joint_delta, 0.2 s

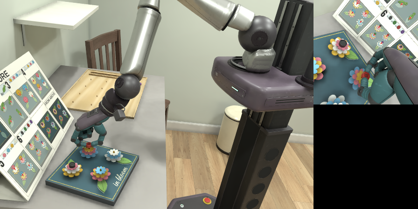R joints 29 70 37 101 43 -35 -64, 588 6 874, -1 0 -100, 99 -14 -1, 5, tips 18 32 106, 19 60 108, 6 45 62, -10 42 56, -22 42 51. Torso joints 829. Base. Camera 660 720 1429, -33 -82 -48, -94 31 11

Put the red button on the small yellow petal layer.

R497509499496497491508495t500504498i501494497m500499501r500500500l500500500 B500500500
